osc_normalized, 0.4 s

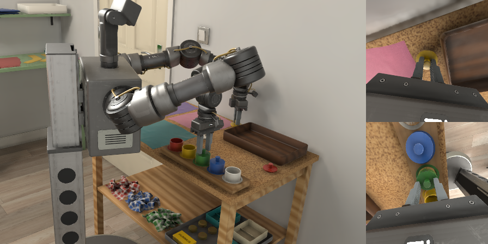R 378 -159 84, 0 0 -100, -92 -40 0, 34. L 682 180 43, 0 0 -100, -11 -99 0, 17. Base. Camera -124 -1337 687, 31 88 -36, 95 -31 6

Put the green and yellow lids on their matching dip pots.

[0.124, -0.035, 0.135, 0.008, -0.013, 0.014, 0.39, -0.166, -0.134, 0.360, -0.005, -0.003, -0.129, 0.75, 0.000, 0.000, 0.000]
